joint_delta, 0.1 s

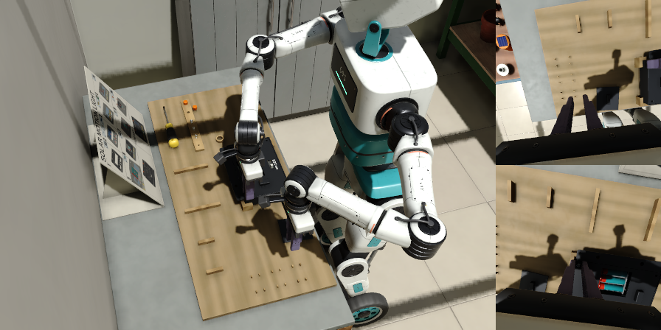R joints 90 -12 -96 64 -87 84 71, 443 128 930, -1 1 -100, 8 -100 -1, 16. L joints 87 78 -82 120 -88 95 47, 368 354 985, 0 0 -100, 7 -100 0, 23. Torso joints 394. Base. Camera 665 1165 2312, -13 -63 -76, -98 20 0

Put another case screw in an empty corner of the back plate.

R509517506515505507498500 L500499500500500500501500 B500500500
